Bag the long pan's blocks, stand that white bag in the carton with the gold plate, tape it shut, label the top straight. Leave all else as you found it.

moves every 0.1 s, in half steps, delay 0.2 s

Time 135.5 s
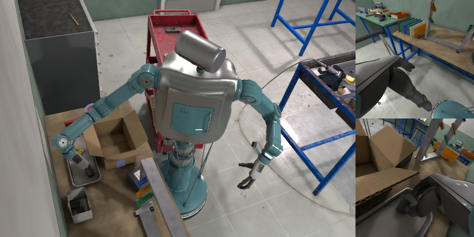C547 R422862482514595528571510431040t515519625i521574625m504574625e438805538 L618840469446581523510478597096t515512623i521394624m504394625e664806551

hold
hold
hold
R502506501
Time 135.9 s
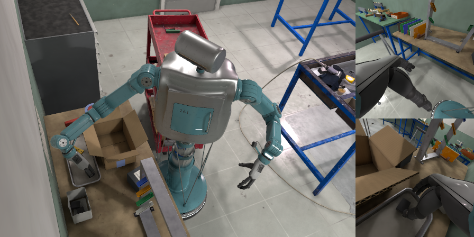C547 R422862482513595528571510431059t515510625i521583625m504584625e438805538 L618840469446581523510478597096t515512623i521394624m504394625e664806551

R502516501500498500500
R502528504500496500500
R502540507500494500500
R502544507
R504540505500498500500
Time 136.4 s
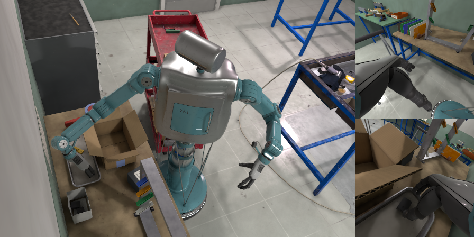C547 R422866483513595528572510432059t515510625i521583625m504584625e438806537 L618840469446581523510478597096t515512623i521394624m504394625e664806551

R502532504500498500500
R502524504
R500516503
hold
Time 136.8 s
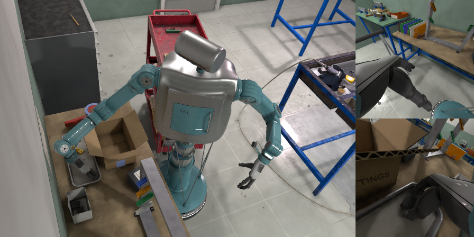C547 R422874484513595528574510434059t515510625i521583625m504584625e440807534 L618840469446581523510478597096t515512623i521394624m504394625e664806551

R500502500
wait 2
Rt500505499i500495500m500495500
hold
Rt500505500i500495500m500495500
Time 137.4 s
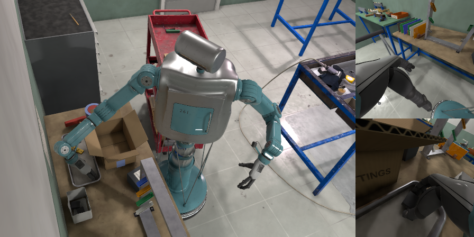C547 R422876484513595528574510434059t515510625i521583625m504584625e440807534 L618840469446581523510478597096t515512623i521394624m504394625e664806551

Rt500505500i500495500m500495500
Ri500495500m500495500
Rt500504500i500496500m500495500
Rt500504500i500496500m500495500
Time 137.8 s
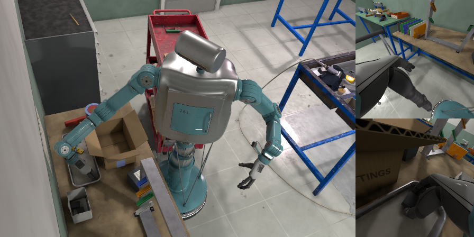C547 R422876484513595528574510434047t515516624i521577625m504578625e440807534 L618840469446581523510478597096t515512623i521394624m504394625e664806551

Rt500499500i500501500m500495500
Rt500502500i500499500m500499500
Rt501509499i500495499m500499499
Rt501516498i500491499m500497499
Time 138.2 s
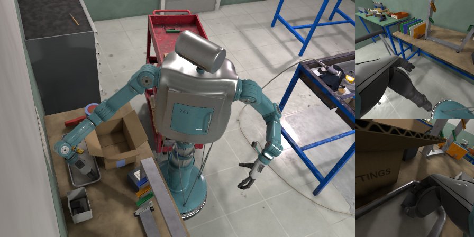C547 R422876484513595528574510434041t515517624i521574625m504572626e440807534 L618840469446581523510478597096t515512623i521394624m504394625e664806551

Rt501516497i500491498m500495498
Rt501516497i500489498m500493498
hold
hold
hold
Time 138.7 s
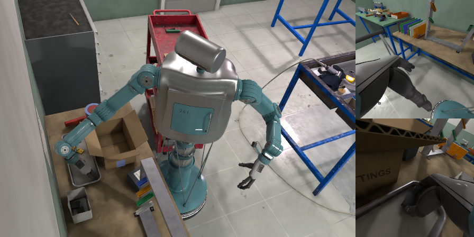C547 R422876484513595529574510434038t515520624i521573625m504572625e440807534 L618840469446581523510478597096t515512623i521394624m504394625e664806551

R500492500
R500476497
R497458485498504503500t500515497i500491498m500494499
R492436464497510508500
R495420448493516510500t502515496i499491498m500495499
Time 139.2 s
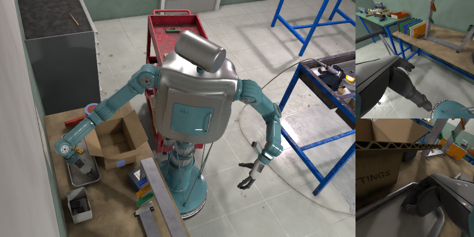C547 R422874484512595528574510434031t515523624i521569625m504570624e440807535 L618840469446581523510478597096t515512623i521394624m504394625e664806551

R497414438487518510500
R500420432484522511500
R503430424482526514500e508504486
R505446418481528515500e515510481
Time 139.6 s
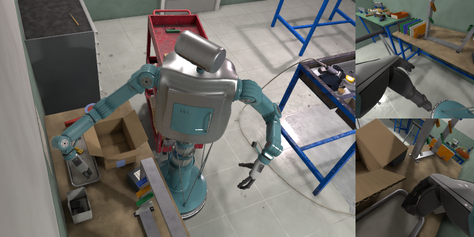C547 R421858474508597522566511426031t515523624i521569625m504569625e438806536 L618840469446581524510478597096t515512623i521394624m504394625e664806551

R503464417479528517500e517512478
R503480417479528517500
R503486417481528518500
R502500418481528518500
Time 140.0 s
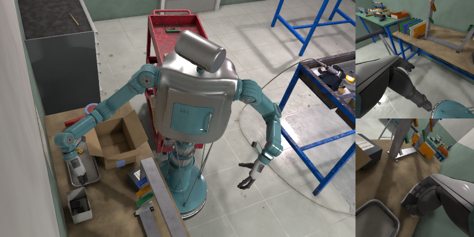C547 R421846456500600508549507413031t515523624i521569625m504569625e441807533 L618841469446581524510478597096t515512623i521394624m504394625e664806551

R500520422482526517500
R496548439486522512500
R492574464491512508500
R489586484
